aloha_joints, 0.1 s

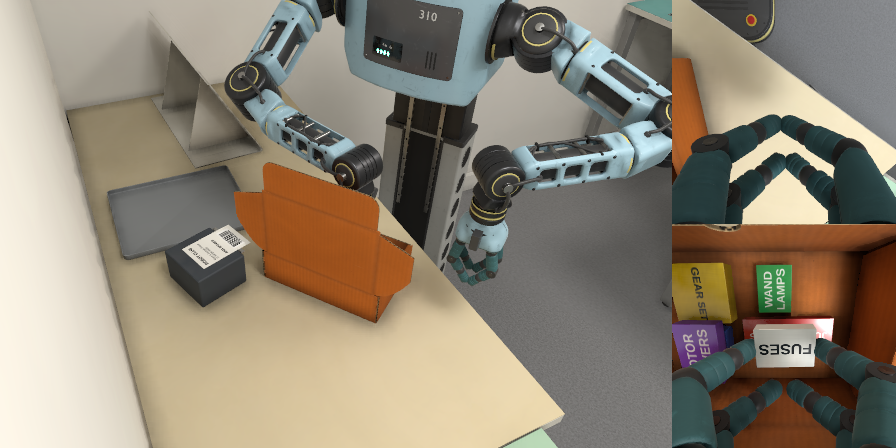R joints 59 7 -84 86 59 -90 -16, 400 48 79, -1 -1 -100, -5 100 -1, 40, tips 19 -27 130, 19 29 131, -19 10 126, -19 -9 127. L joints 42 74 -60 127 70 -84 -38, 359 276 131, 0 0 -100, -1 100 0, 0, tips 18 4 130, 19 -9 131, -19 -5 130, -19 8 130. Torso joints 752. Base. Camera 1128 409 858, -67 -36 -65, -50 86 3
[0.730, 1.288, -1.054, 2.222, 1.219, -1.465, -0.664, 0.00, 0.018, 0.004, 0.130, 0.019, -0.009, 0.131, -0.019, -0.005, 0.130, -0.019, 0.008, 0.130, 1.025, 0.125, -1.466, 1.493, 1.031, -1.564, -0.280, 0.36, 0.019, -0.027, 0.130, 0.019, 0.029, 0.131, -0.019, 0.010, 0.126, -0.019, -0.009, 0.127, 0.752, 0.000, 0.000, 0.000]

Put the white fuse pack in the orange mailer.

[0.730, 1.288, -1.054, 2.222, 1.219, -1.464, -0.664, 0.00, 0.018, 0.002, 0.130, 0.019, -0.005, 0.129, -0.019, -0.001, 0.129, -0.019, 0.004, 0.128, 0.971, 0.088, -1.506, 1.368, 0.978, -1.457, -0.333, 0.23, 0.019, -0.015, 0.128, 0.019, 0.009, 0.126, -0.019, 0.009, 0.126, -0.019, -0.009, 0.126, 0.752, 0.000, 0.000, 0.000]
